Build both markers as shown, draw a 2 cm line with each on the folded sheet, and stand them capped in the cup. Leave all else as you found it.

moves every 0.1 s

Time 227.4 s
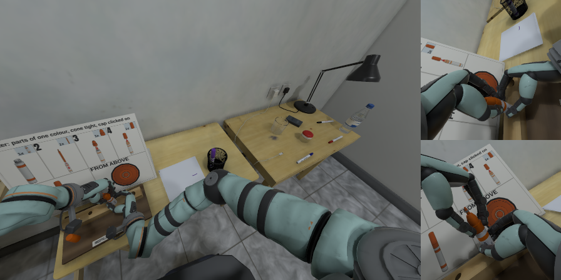C548 R421636295404524516516500599013t513526604i517552605m503553605e514589290 L422626295494600499456497410013t513475605i517451606m503449605e371557220

L500498500498546499500
L501498500498546499500
L502498499497548499500
L502498499497550499500t496488496m500501499
L502498499497546499500
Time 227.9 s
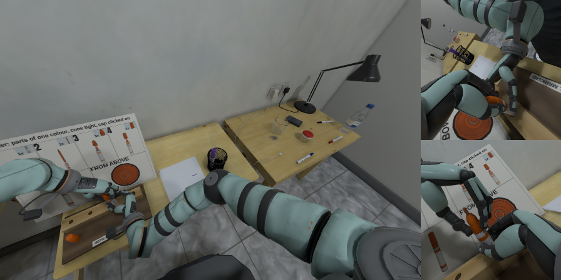C548 R421636295404524516516500599013t513526604i517552605m503553605e514589290 L421626295494600500405494469012t516475605i517450606m503451605e373558229

L501498499498538499500
L501498499499524500500t494490497m501503499
L502497500t494491497i500504498m501504498
Rt499517494i501488496
hold
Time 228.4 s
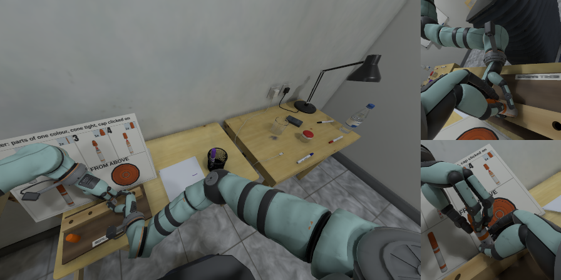C548 R421636295404524516517500599013t513527604i517552605m503553605e514589290 L421626294495600501401495516008t516473604i517454604m504449605e376560236

R501498500500500500500 Lt493491497i500502499
L502498501500501500500
R501498499
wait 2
R501498500500500500500
hold
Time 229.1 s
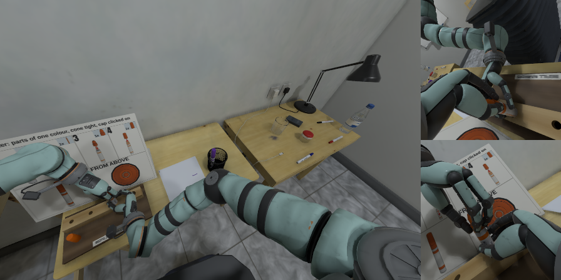C548 R421636296404524517517500599013t513527604i519552605m503553605e514589290 L421626295495600501401495516008t515473604i517454604m504449605e377560236

R501498499
hold
Rt499511497i499493498m500496499
Rt500502500i500499500m500499500
Rt500499500i500501500m500501500
Rt500499500i500501500m500502500
Rt500498500i500502500m500502500 Li500501500m500505498
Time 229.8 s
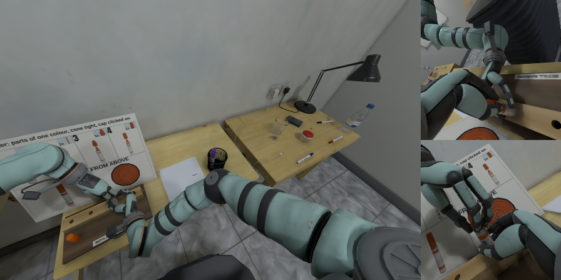C548 R421636296404524517517500599017t514525605i519555606m503555605e514589290 L421626295495600501401495516008t514473604i517455604m504449605e377560236

Rt500497500i500502500m500502500
Rt500496500i500503500m500503500
Ri500503499m500503499 L502498499t495492497i500504499
Ri500501500m500502500
Rm501500500
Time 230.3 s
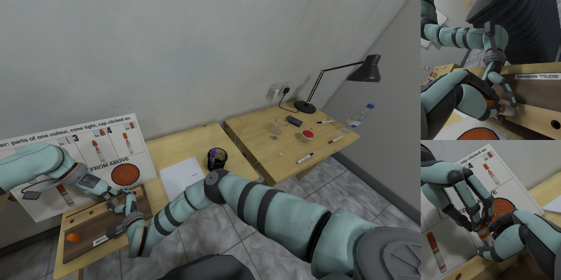C548 R421636296404524516517500599024t514521605i519558605m503559605e514589290 L422626295495600501401495516007t512473604i517458603m503449605e377560236

Rt499499500 L501498499
R501498498500499500500i499500500 L500498499500500498500
R500498497e502503499 L498498499500500497500t497493498i500498500m500505498
L497498499500500497500t499497499i500496501m500504498
L498498499500500497500t500498500m500503499
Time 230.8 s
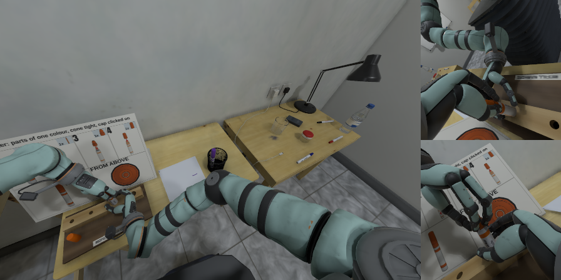C548 R420636295404524516516500599025t513520605i518559606m504558605e515589290 L420626294500600500401500516009t511473604i517456604m503448605e376561235

hold
hold
Ri500499499 Lm501504499
hold
R502498499
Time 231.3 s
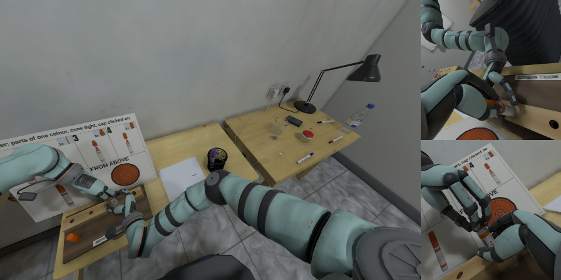C548 R421636295404524516516500599025t513520605i518559605m504558605e515589290 L420626294500600500401500516010t512474604i517455604m504448605e376561235

R504498500
R504498500e505504501
R503498500i500499500
hold
hold
Rt500505500i500497500m500496500
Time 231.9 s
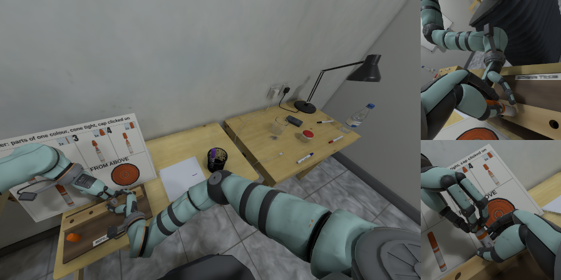C548 R421636295404524516516500599025t513520605i518558605m504558605e516590290 L420626294500600500401500516010t511474604i517455604m504448605e376561235

Rt500506500i500496500
Ri500499500m500495500
Rt500505500i500502500m500501500
Rt500505500
Rt500503500
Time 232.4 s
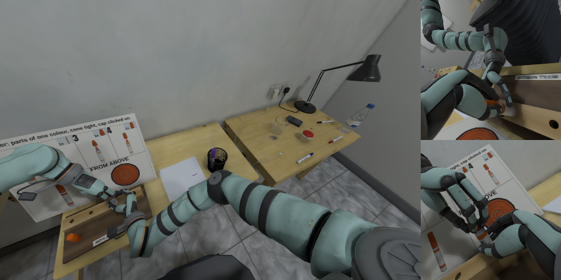C548 R421636295404524516516500599018t513527605i518558605m504557605e516590290 L420626294500600500401500516010t512474605i517455604m504448605e376561235

Rt500505498i500495499m500495499
Rt501511496i500490498m500492498
Rt502517493i499487497m500490497 Lt500496499i500501501
hold
Rt502518493
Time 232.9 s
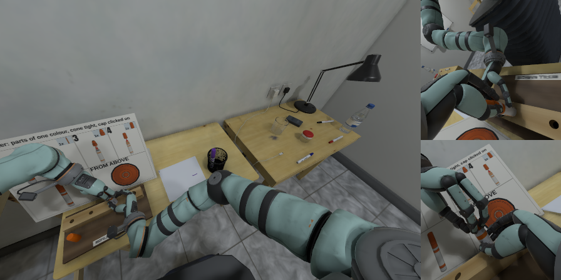C548 R421636295404524516516500599014t513529604i517556605m503555605e516590290 L420626294500600500401500516010t512474604i517455605m504448605e376561235

hold
Rt501517493 Lt500495499i500501499m500505498
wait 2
Rt501510496i500493498m500495498 Lt500497499m500503499
Rt500502500i500499500m500499500 Lt500499500m500501500
Rt500499500i500501500m500501500 Lt500501500i500499501m500499500
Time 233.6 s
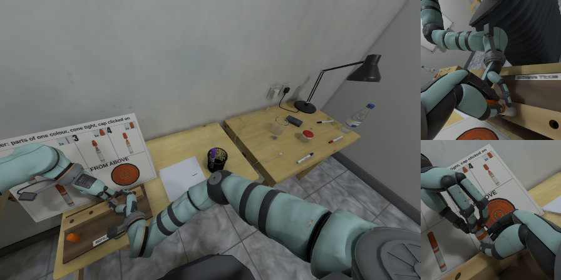C548 R421636295404524516516500599015t513528604i517556605m503556605e516590290 L420626294500600500401500516010t513474605i517456604m504448606e376561235

Rt500499500i500502500m500502500 Lt500502500i500498501m500498500
Rt500499500i500502500m500502500 Lt500502500i500497501m500497500
Rt500498500i500503500m500503500 Lt500503500i500497500m500497500
Rt500496500i500503500m500503500 Lt500507500i500489500m500493500
Rt500495500i500502500 Li500487500
Rt500495500i500499500m501500500 Lt500504500
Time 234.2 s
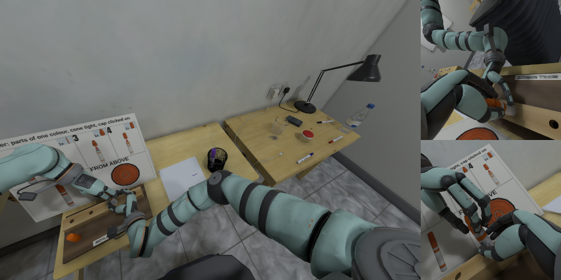C548 R421636295404524516516500599024t512523604i517560605m503560605e516590290 L420626294500600500401500516025t512481605i518446605m504441605e376561235

Rm500499500 Li500494500
Li500497500
hold
Rt500499500 L501498500
L501497501
L501494501500498500500
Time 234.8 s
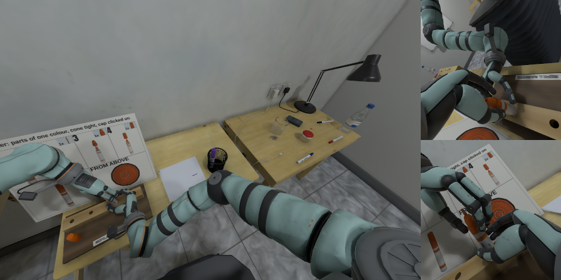C548 R421636295404524516516500599026t512520604i517559605m503559605e516590291 L420625295500600500401500516030t512482605i518440605m504439606e376561235

R500499500 L501489501500495500500
Re502504497 L501481500500490500500
L500472500500482501500
L494469496500476501500
L480478487500471500500
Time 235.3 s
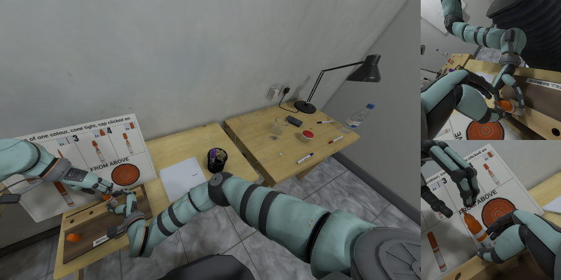C548 R421636295404524516516500599026t512520604i517559605m503559605e517592290 L419615295499600500401499489030t512482605i518439605m504439606e373553228

L470488481500469499500
L469492481500472499500
L475495484500477500500
L484496489499484500500
L491497494499491500500
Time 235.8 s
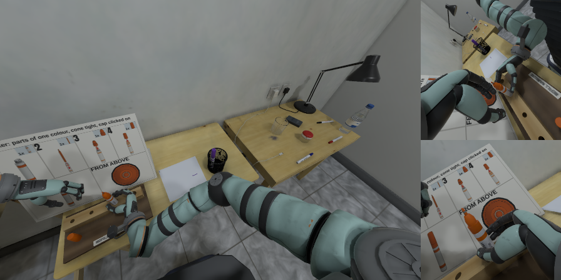C548 R421636296404524516516500599026t512520604i517559605m503559605e517592290 L405611287500600500416500446030t512482605i518439605m504439606e370543209

L496498497
hold
hold
hold
R501498499
R500498499t500502500i500497500m500497500e501504498
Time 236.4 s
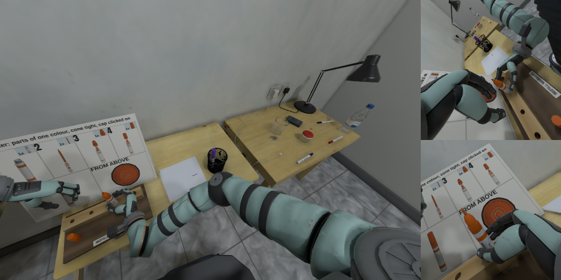C548 R421636296404524516516500599026t512520604i517559605m503559605e517592290 L403611286500600499418500442030t512482605i518439605m504439606e370542207

Rt500504500i500495500m500495500
Rm500495500
Rt500504500i500495500m500494500
Rt500504500i500495500m500494500
Rt500499500i500495500m500499499
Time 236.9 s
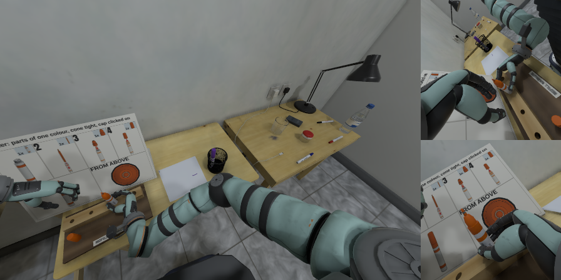C548 R421636295404524516516500599017t512524604i517553606m503553606e518593290 L403611285500600499418500442030t512482605i518439605m504439606e370542207

Rt501503499i500498499m501498499
Rt501511497i500494498m501496498
Rt502519494i500491496m501493497
Rt502519494i500489496m500493497
Ri499488496m500492497
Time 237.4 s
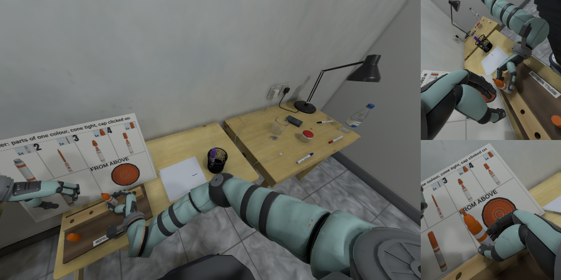C548 R421636295404524516516500599014t513525604i518551605m504553605e518593290 L403611285500600499418500442030t512482605i518439605m504439606e370542207

hold
Ri499489496
hold
hold
R501492499
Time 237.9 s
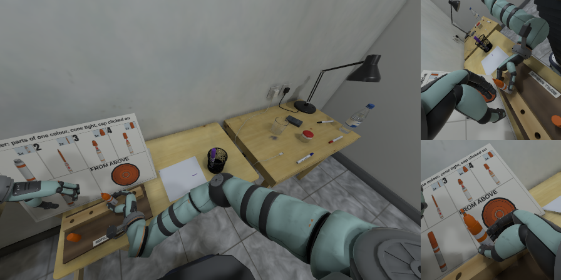C548 R421636295404524516516500599014t512525604i517551605m504552605e518593290 L403611285500600499418500442030t512482605i518439605m504439606e370542207

R501484499
R501480499
R501479499
R501481500
R501484500
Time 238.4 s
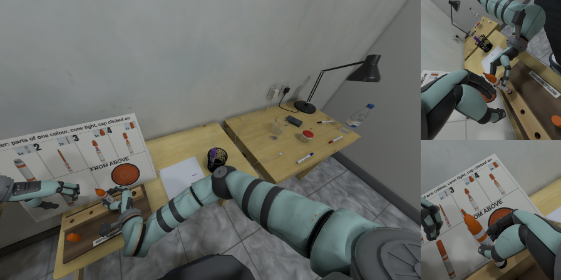C548 R421627295404525515516500599014t512525604i517551605m504552605e519589294 L403611285500600499418500442030t512482605i518439605m504439606e370542207

R501490500
hold
R501498499500500501500
hold
R502497499
R502491500499501501500
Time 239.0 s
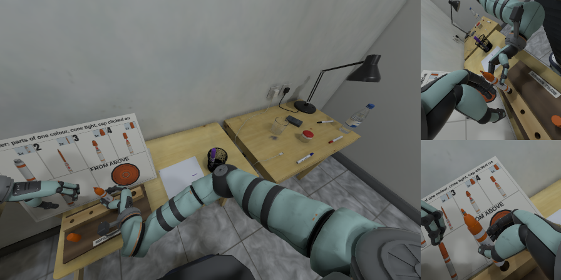C548 R421624295404524516516500599014t512525604i517551605m504552605e520589295 L403611285500600499418500442030t512482605i518439605m504439606e370542207

R504487502497501503500
R511490507491503510500
R517496512484505518500
R522499515479507523500
R525499517476508525500
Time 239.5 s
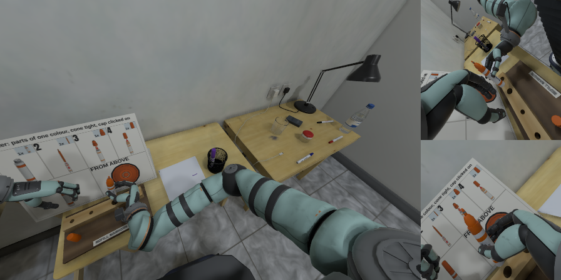C548 R428621300402504520520528594014t513525604i517551605m504552605e528593297 L403611285500600499418500442030t512482605i518439605m504439606e370542207

R525499517475508527500
R525499517475509527500
R525499517476509527500
R524499516476508527500 L502498500500499500500
R524499516475508527500 L508498504500498499500
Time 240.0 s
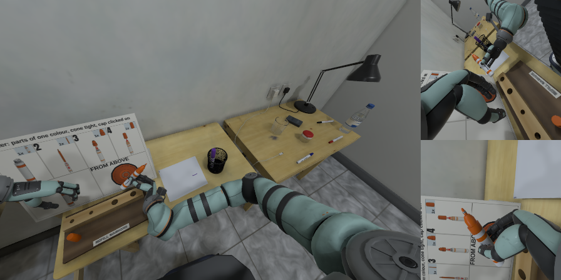C548 R440620310412473539509572569014t513525604i517551605m504552605e544602295 L403611285500600499419500442030t512482605i518439605m504439606e370542207

R524499517475509527500 L516498509499496498500
R524500517476509527500e521510492 L526499516498493496500e500508520
R523501516476509527500 L535499522497491495500e502510529
R523502517476509527500 L541498525496490494500
R524502517476509527500 L544498526496489493500
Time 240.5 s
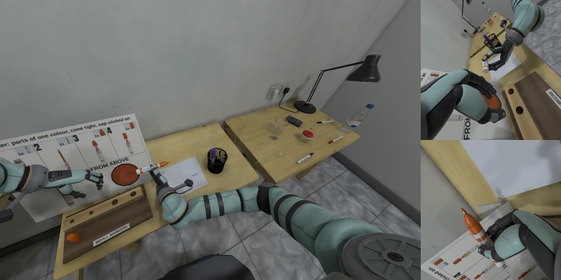C548 R455621322443460572469591526014t513525604i517551605m504552605e557608290 L419611295509599494427503431030t512482605i518439605m504439606e370546219

R524503516476509527500 L544498526497488493500
R523504516476510527500 L544498526497488493500
R523503517476510527500 L544498527497489493500
R524503517476509527500 L544498527497489493500
R524503517476509527500 L544500527496488493500e519507539
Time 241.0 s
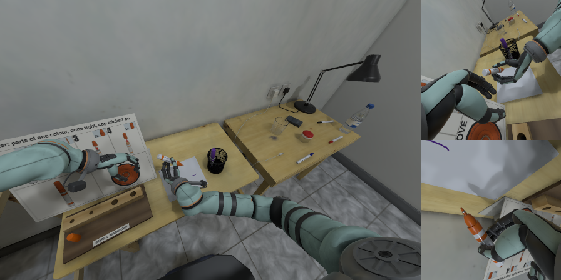C548 R469624332476480595427568496014t513525604i517551605m504552605e567614281 L443611310523597490445505417030t512482605i518439605m504439606e376552239

R524503518476510527500 L543503526496488493500
R524503518477510526500 L537512522498490494500
R523503517478509525500 L529521516498491495500
R518506513482507521500 L519529511498493496500
R513509509487505515500 L512534507499495497500
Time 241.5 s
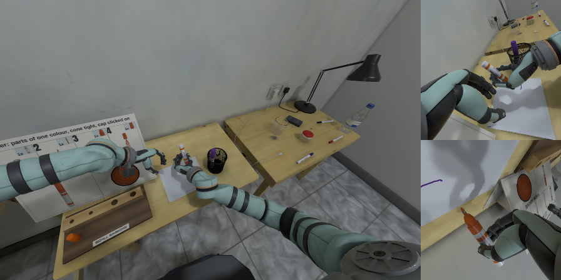C548 R481628342494515599403522491014t513525604i517551605m504552605e573617274 L461620321535593489460504408030t512482605i518439605m504439606e387561254

R507511505494503508500 L508536504500496498500
R502511501498501502500 L506537503500496498500
R501507499 L506538503499496498500
Rt502519493m500494498 L506535503499496498500
L505527502
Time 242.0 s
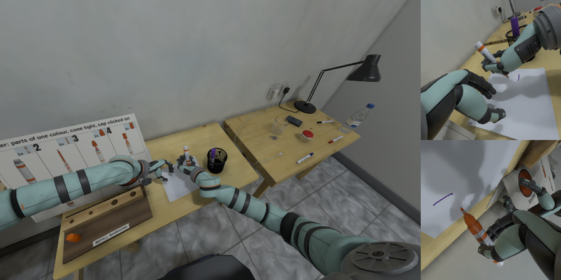C548 R483633343495521598401515492014t513525604i517551605m504552605e573618271 L465639324540591489467503406030t512482605i518439605m504439606e394576256

L503518501501498500500
L501509500
L500501499500499500500
hold
hold
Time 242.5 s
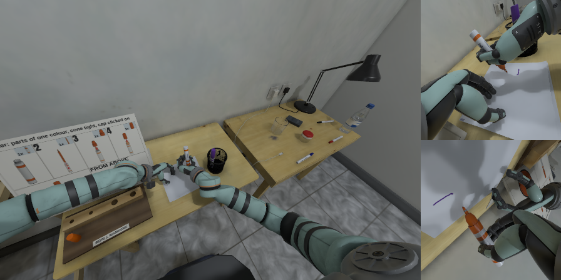C548 R483633343495521598401515492014t513525604i517552605m503552606e573618271 L466646325541591490469504405030t512482605i518439605m504439606e396579255

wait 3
L500499498
hold
hold
Rt501518494m500493497
hold
R500500500 L500501499
R501502500 L500505499500501499500
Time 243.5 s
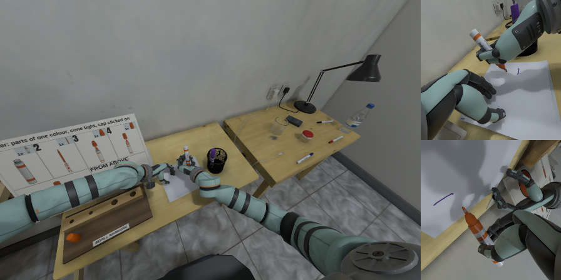C548 R483634343495521598401515492014t513525604i517552605m503552606e573618271 L466646325541591490469504405030t512482605i518439605m504439606e396580255

R501503500 L500507499
R501504501 L501506499
R502504500 L501504499
R502504500 Lm499500500
R502502501
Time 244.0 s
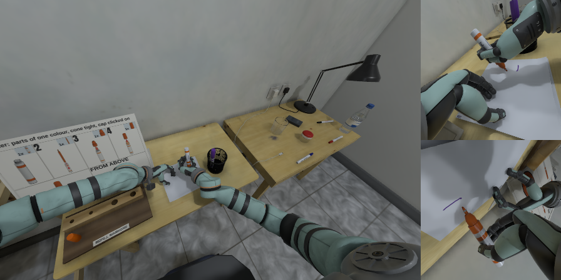C548 R484637344495521598401515492014t513525604i517552605m503552606e573619270 L466649325542590490468504405030t512482605i518439605m504440605e397581256

R504500502 Lm499499501
R506499503
R506498503
R506498503
R505499503t500518494
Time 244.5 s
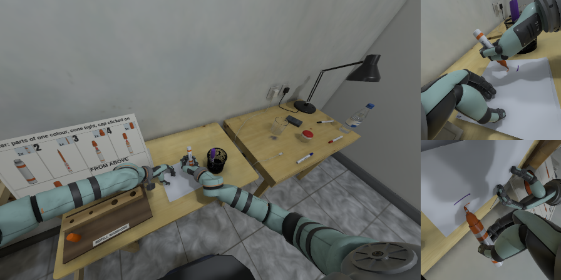C548 R486637346495521598401515492014t513525604i517552605m503552606e575618271 L466649325542590490468505405030t512482605i518439605m504440604e397581256

R505499503 Lm499498502
R506498503 L500501498
R505497502
R503495501
R502491500
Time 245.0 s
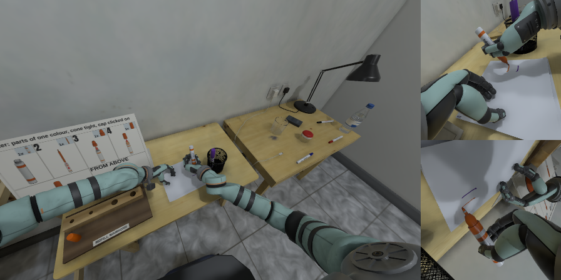C548 R489636348495521598401515492014t512525604i517551605m503552606e577617272 L466649325542590491468505405030t512482605i518439605m504440605e397581256

R502488500 Lm499497502
R501488501
R501490501
R501494500
hold
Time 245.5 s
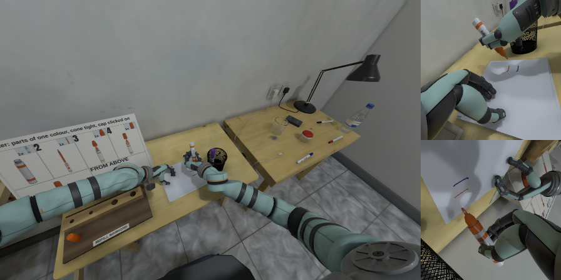C548 R490632348495521598401515492014t512525604i517551605m503552606e579615274 L466649325542590491468505405030t512482605i518439605m503440605e397581256

hold
R500498499 L500494498m499496502
L498484497500500501500
L494471492501502501500m500499500
L486465485501503502500m501502499
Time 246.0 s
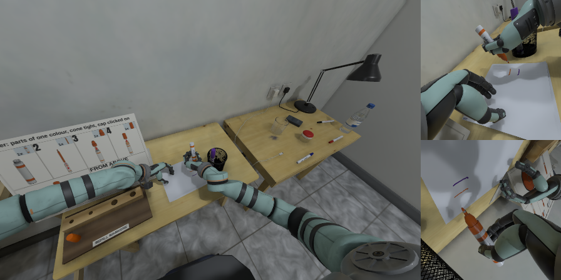C548 R490632347495521598401515492014t512525604i517551605m503552606e579615274 L464643323541591491467505406032t512482605i518439605m503437607e393577254

L477469477501505504500m501503498e475470486
L469477471502508505500e473470480
L464488467503509506500e474475474
L463495465503509507500
L462498464503509507500
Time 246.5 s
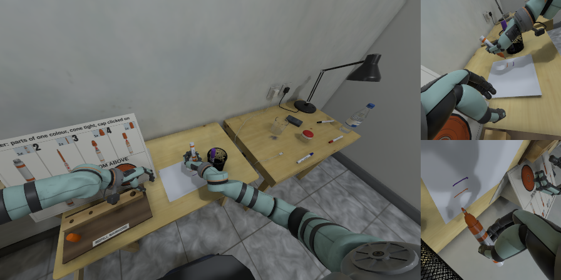C548 R490631348495521598401515492014t512525604i517551605m503552606e579615274 L447633308530595491455506411030t512482605i518439605m504440605e379563241

L462498464503510507500
L462499464503510507500
L463499465503509507500
L462499464503509507500
L462499464502510507500
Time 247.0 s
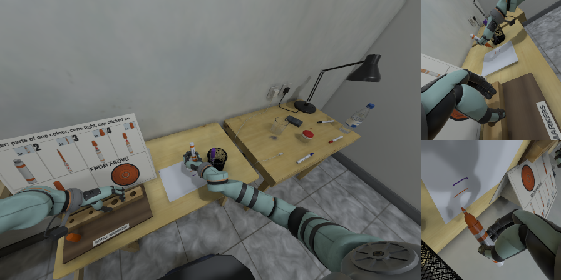C548 R490631348495521598401515492014t512525604i517551605m503552606e580615274 L425633289515599494439505421030t512482605i518439605m504440605e371553221

L462499465503510507500
L462499465503509507500
L464499466503509507500
L468499470502508506500
L476499478501506505500
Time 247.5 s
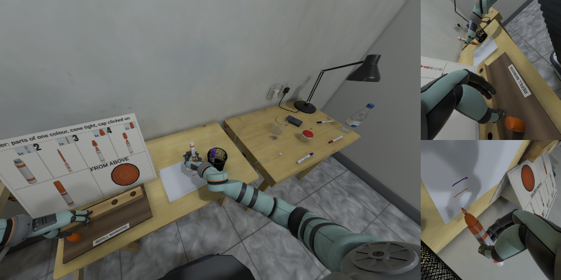C548 R490631348495521598401515492014t512525604i517551605m503552606e580615274 L404633271502600499426501432030t512482605i518439605m504440605e369545202

R501499500 L485498486501504503500
L493498493
hold
hold
hold
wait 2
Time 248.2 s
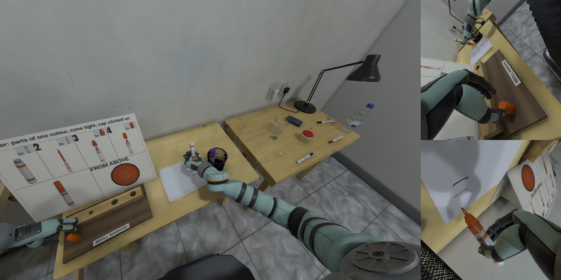C548 R490631348495521598401515492014t512525604i517551605m503552606e579615274 L400633268500600500424500435030t512482605i518439605m504440605e370543199

hold
hold
L501503501
L501508501
L501511500
L501512500
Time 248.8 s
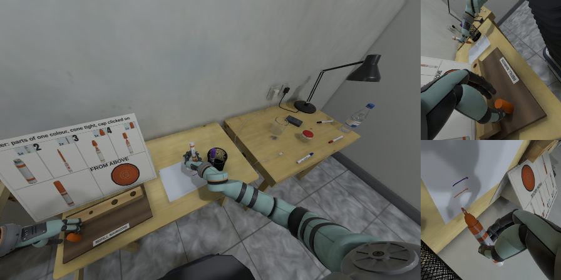C548 R490631348495521598401515492014t512525604i517551605m503552606e579615274 L400638268500600500424500435030t512482605i518439605m504440605e369546200

L501510499
L501507499
L501504500
hold
L501498499
Lt500497500i500502500m500502500
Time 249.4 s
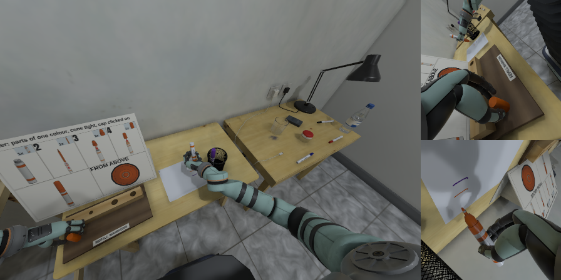C548 R490631348495521598402515492014t512525604i517551605m503552606e580615274 L400641268500600500424500435030t512482605i518439605m504440605e369549201

Lt500494500i500504500m500505500
Li500504500
Lt500495500i500504500m500505500
Lt500495500i500504500m500505500
Lt500495500i500504500m500505500
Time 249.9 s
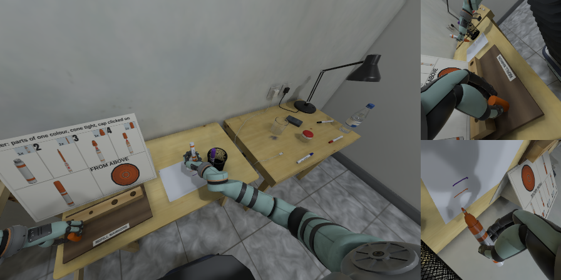C548 R490631348495521598401515492014t512525604i517551605m503552606e579615274 L400641268500600500424500435017t513475605i518445605m504446605e369549201

Lt500495500i500504500m500505500
Lt500500499i500505500m500499500
Lt500497499i500501500m500501500
Lt501489497i500504499m500503499
Lt502483495i500507497m500505498
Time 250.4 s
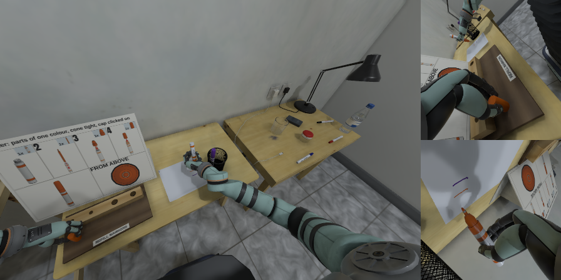C548 R490631348495521598401515492014t512525604i517551605m503552606e579615274 L400641268500600500424500435013t513473605i518448606m503448606e369549201

Lt501487496i500507497
Lt501487496i499508497m500505498
hold
hold
hold
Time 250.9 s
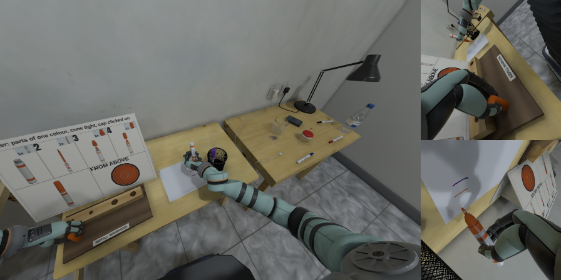C548 R490631348495521598401515492014t512525604i517551605m503552606e579615274 L400641268500600500424500435011t513472604i517448605m503448605e369549201

Le500508494
Le501516488
Le502520486
L501498499501500500500e503522486
L501499499e504525485
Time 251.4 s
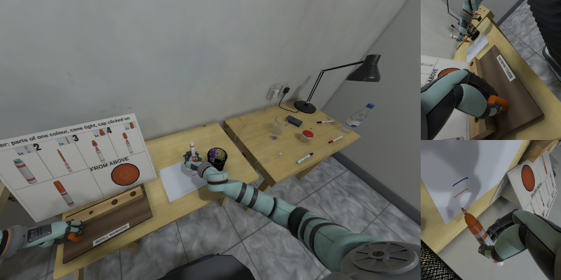C548 R490631348495521598402515492014t512525604i517551605m503552606e580615274 L400641268500600500424500435011t513472604i517448605m503448605e370556195

L501499500e506529485
Le509534484
Le512538484
Lt500487496m501505498e516542484
L501498500t500485495i500509497e519544488
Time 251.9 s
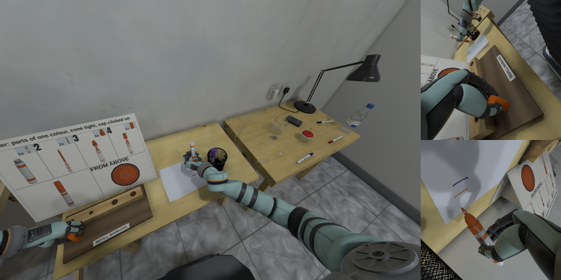C548 R490632348495521598402515492014t512525604i517551605m503552606e579615274 L400641268500600500424500435011t513472604i517448605m503448605e376576186

Lt501484494i500510496m501506497e523546492
L501498500t501482493i499512496m501507497e521537496
Li499511496e511518500
Lt501484494i499509497m500506497
Lt501488496i500508498m500505498
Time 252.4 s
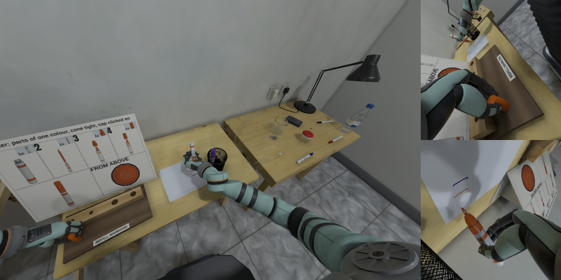C548 R490632348495521598401515492014t512525604i517551605m503552606e579615274 L400641268500600500424500435011t512471604i518448605m503448605e384590183

hold
R501497499
R501492499501500499500 Li499508497
R500486498504499496500 L501498500499500500500
R497488495510496489500
